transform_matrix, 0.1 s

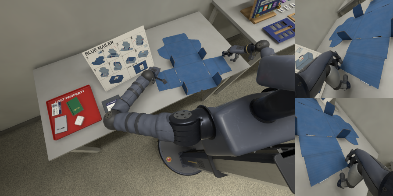R 527 -395 31, 5 5 -100, 73 67 7, 26, tips 16 18 107, 17 75 107, 6 44 75, -10 40 66, -22 39 59. L 502 187 31, 5 -5 -100, -79 61 -7, 25, tips 16 -19 106, 16 -75 107, 6 -44 74, -10 -40 66, -21 -39 60. Base. Camera 21 371 880, 37 -9 -92, -25 -97 -1
right matrix: -0.677 0.735 0.046 0.527 0.736 0.675 0.053 -0.395 0.008 0.069 -0.998 0.031; gripper: 0.026; thumb: 0.016 0.018 0.107; index: 0.017 0.075 0.107; middle: 0.006 0.044 0.075; ring: -0.010 0.040 0.066; little: -0.022 0.039 0.059
left matrix: -0.613 -0.788 0.055 0.502 -0.790 0.611 -0.047 0.187 0.003 -0.072 -0.997 0.031; gripper: 0.025; thumb: 0.016 -0.019 0.106; index: 0.016 -0.075 0.107; middle: 0.006 -0.044 0.074; ring: -0.010 -0.040 0.066; little: -0.021 -0.039 0.060
base: 0.000 0.000 0.000

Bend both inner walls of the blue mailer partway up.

right matrix: -0.675 0.736 0.050 0.527 0.738 0.673 0.047 -0.396 0.001 0.069 -0.998 0.022; little: -0.021 0.039 0.059
left matrix: -0.612 -0.789 0.058 0.502 -0.791 0.611 -0.046 0.187 0.001 -0.073 -0.997 0.022; gripper: 0.026; thumb: 0.016 -0.018 0.106; middle: 0.006 -0.044 0.075; ring: -0.011 -0.040 0.066
